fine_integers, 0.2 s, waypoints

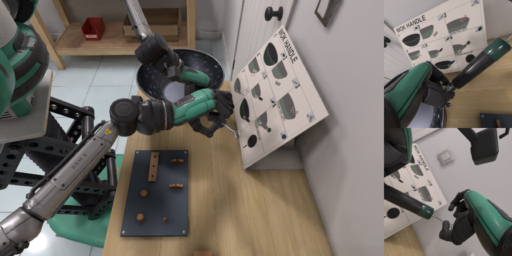R 507 -308 252, 67 -28 -68, 74 32 60, 14, tips 17 26 107, 17 67 108, 7 44 74, -10 40 66, -22 39 60. L 498 -154 154, 3 -21 -98, -99 -11 -1, 0, tips 16 -36 123, 17 -55 125, 7 -45 63, -11 -43 56, -22 -42 51. Base. Camera 341 -604 646, 17 60 -78, 96 -29 -1
50651,-30791,25208,14579,18322,2829,1445,1740,2609,10663,1712,6736,10812,670,4370,7373,-1011,3996,6586,-2164,3882,5959,49847,-15428,15399,22285,-20004,2459,0,1604,-3618,12310,1657,-5475,12488,651,-4526,6281,-1051,-4317,5565,-2182,-4150,5108,0,0,0

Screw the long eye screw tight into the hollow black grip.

50534,-31173,26008,15748,19361,1553,1450,1735,2578,10613,1703,6738,10806,669,4371,7383,-1015,4009,6536,-2142,3876,5961,49821,-15400,15441,22080,-20138,2316,0,1942,-7128,10501,2329,-2356,10680,649,-4524,6264,-1030,-4270,5565,-2098,-4048,5212,-12,11,0
